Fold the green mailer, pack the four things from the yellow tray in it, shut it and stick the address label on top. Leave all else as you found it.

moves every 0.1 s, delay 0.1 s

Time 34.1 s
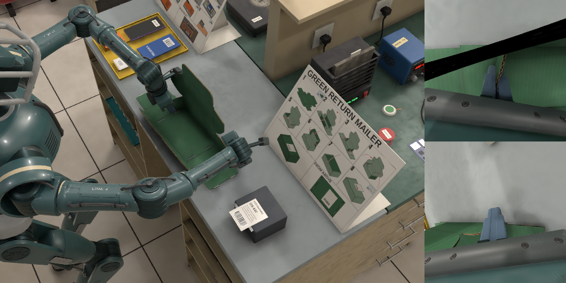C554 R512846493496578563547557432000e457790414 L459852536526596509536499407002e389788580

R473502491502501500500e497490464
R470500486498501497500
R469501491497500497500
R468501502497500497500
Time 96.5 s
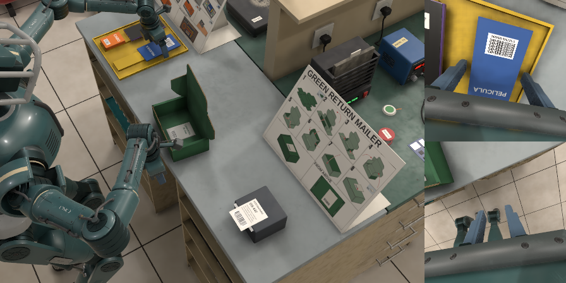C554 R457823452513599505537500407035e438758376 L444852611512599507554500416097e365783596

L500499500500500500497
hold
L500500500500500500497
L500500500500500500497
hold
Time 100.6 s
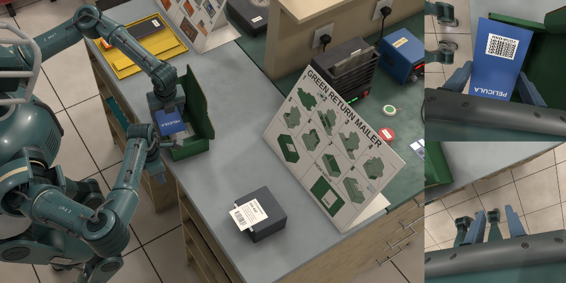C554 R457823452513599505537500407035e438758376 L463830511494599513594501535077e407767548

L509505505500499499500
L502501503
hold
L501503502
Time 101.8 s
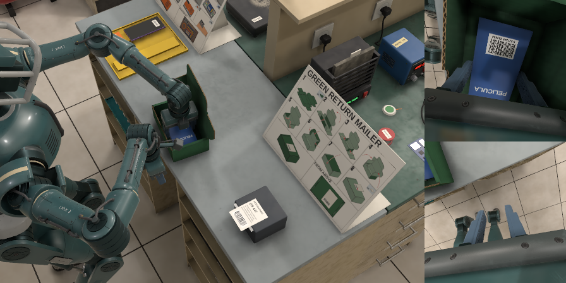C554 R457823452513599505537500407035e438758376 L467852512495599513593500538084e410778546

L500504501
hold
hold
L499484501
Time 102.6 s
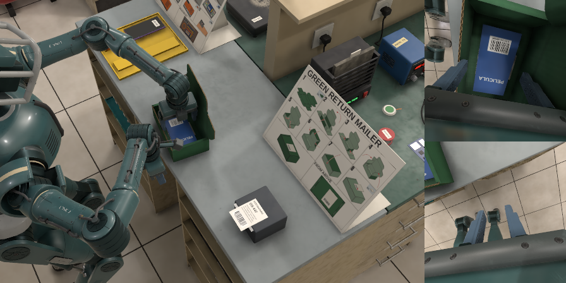C554 R457823452513599505537500407035e438758376 L465836513496599513594499535098e407769550

L454478525500515501500e470475547
L444486533500519501500e462481555
L445489537500520501500e457485553
L452493543500520501500
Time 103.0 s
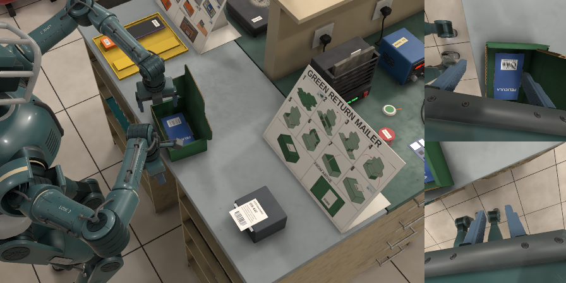C554 R457823452513599505537500407035e438758376 L448829523499599514599499515098e398762565

L462497550500520501500
L474502558500520501500
L484506564500519501500e454510536
L489509566501519501500
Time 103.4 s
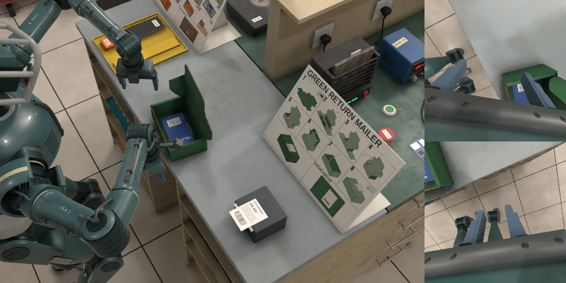C554 R457823452513599505537500407035e438758376 L433829548503599513599500483098e373763588

L491508566501519500500
L490507567501519500500
L490506567500519500500
L490506566500520501500e466512512
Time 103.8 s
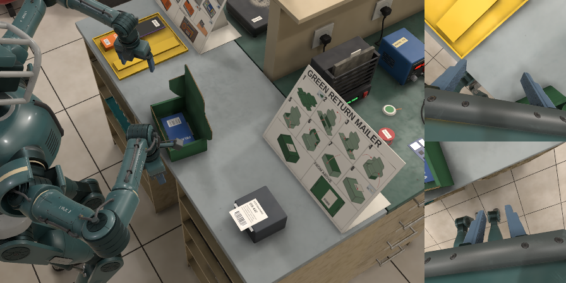C554 R457823452513599505537500407035e438758376 L429832576507599512590499457098e356770597

L490506566501520501500e470511509
L490506566501520500500e474511507
L490506566501519500500e480511505
L491505566501520500500e487509503
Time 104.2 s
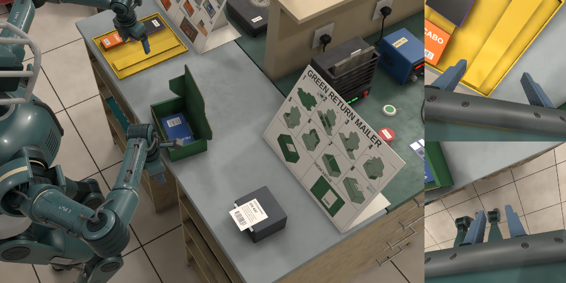C554 R457823452513599505537500407035e438758376 L426834600509599510577499436098e347774600

L492504565501520500500e493505501
L493503566500520500500
L494503562500518500500
L496502539501512500500
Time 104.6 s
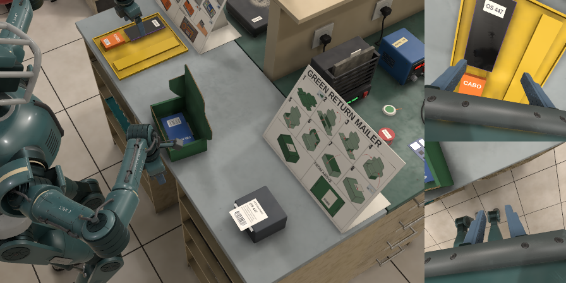C554 R457823452513599505537500407035e438758376 L422836630512599506554499416098e345777600

L499500514
hold
hold
hold
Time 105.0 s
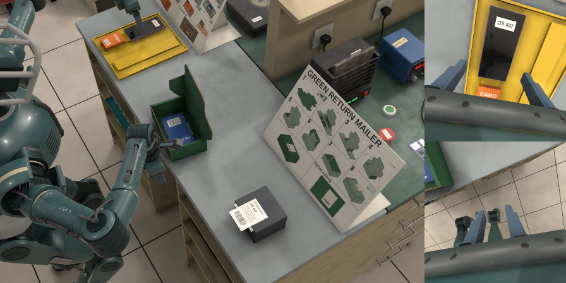C554 R457823452513599505537500407035e438758376 L422836634512599507551500414098e346778600

hold
L509513504500500500497
L517525508
L518532509500500500497
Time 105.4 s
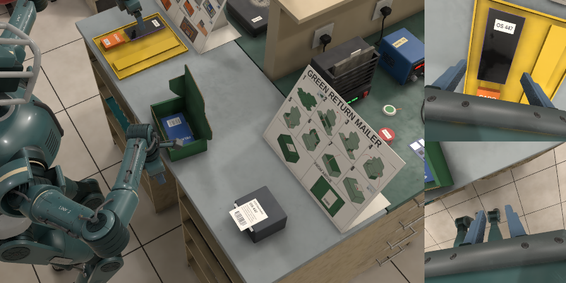C554 R457823451513599505537500407035e438758376 L424839635512599507551500414095e347778600

L514528507500500500497
L509525504500500500497
L506521502
L502513501
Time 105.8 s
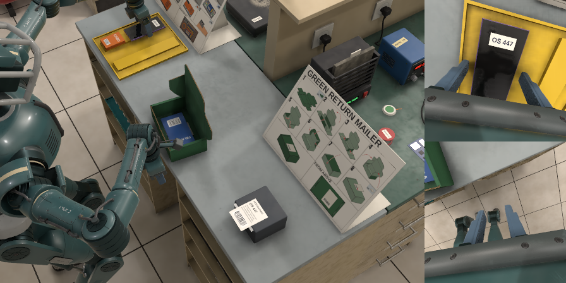C554 R457823452513599505537500407035e438758376 L429852637512599507551500414090e358784598

hold
L500501501500500500497
hold
L500501500500500500497
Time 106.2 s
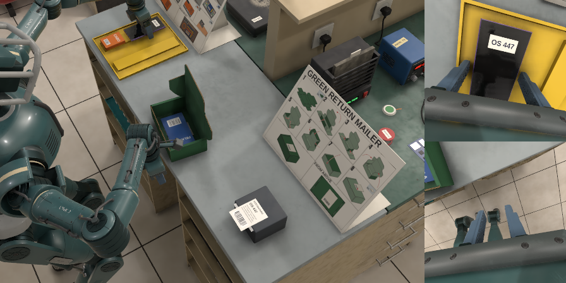C554 R457823452513599505537500407035e438758376 L429852638512599507551500414087e358784598

hold
L499501500500500500497
hold
L500501500500500500497
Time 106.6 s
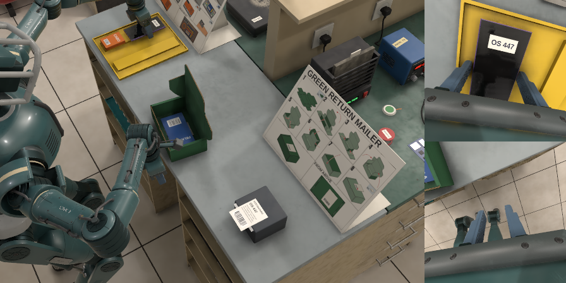C554 R457823452513599505537500407035e438758376 L429852638512599507551500414081e358784598

hold
L500501500500500500497
hold
L500501500500500500497
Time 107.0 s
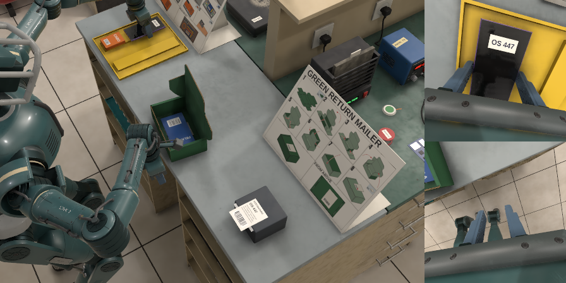C554 R457823452513599505537500407035e438758376 L429852638512599507551500414076e358784598

hold
L500501500500500500497
hold
L500501500500500500497
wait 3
L500482500e499489500
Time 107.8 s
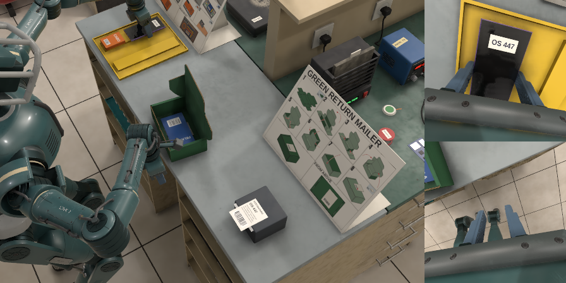C554 R457823452513599505537500407035e438758376 L429852638512599507551500414072e358784598

L500465497500499500500
L501460484500495499500
L501471467500490500500
L502483449500484500500
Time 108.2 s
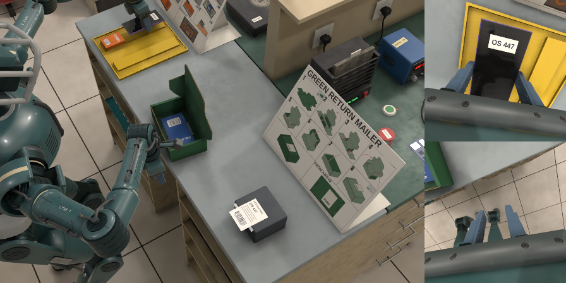C554 R457823452513599505537500407035e438758376 L429840631512599508557500418072e353778599

L503489436500480500500e488489501
L502492431499478500500e495488499
L503491430499478500500e504487497
L503490430499479500500
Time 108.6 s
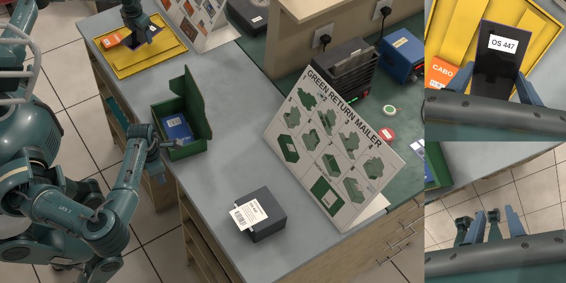C554 R457823452513599505537500407035e438758376 L430836604509599511578500438072e351773599

L503488429499479500500
L503489430499479500500
L505489430499479500500e528484488
L506490430499480500500e535482483
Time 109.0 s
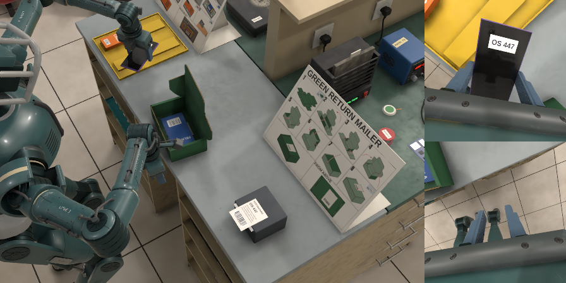C554 R457823452513599505537500407035e438758376 L431831575505599513593500464072e359768596

L507490430500480500500e539482479
L509492430500480500500e543484474
L512494430499481500500e545486469
L516497431499481499500e547489463
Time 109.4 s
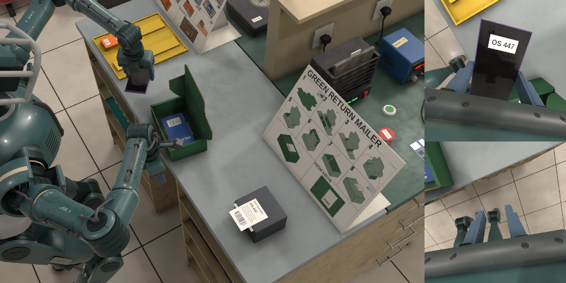C554 R457823452513599505537500407035e438758376 L435828547501599514600500491072e376761585

L520499432499481499500e547492457
L526501435499482500500e546497452
L533503440499482500500e544502448
L544504453500482499500e540508447
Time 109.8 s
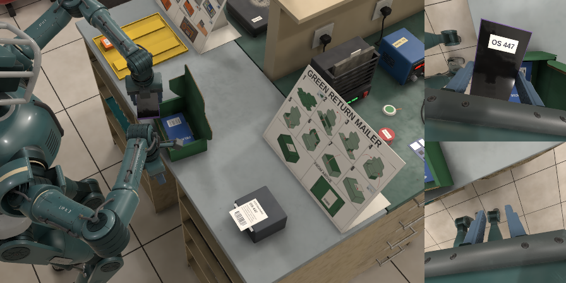C554 R457823452513599505537500407035e438758376 L445829520497599514599501517072e396760566

L552504468500483499500e534514449
L549509487499487500500e525518460
L540513500499491499500
L524510505500495499500
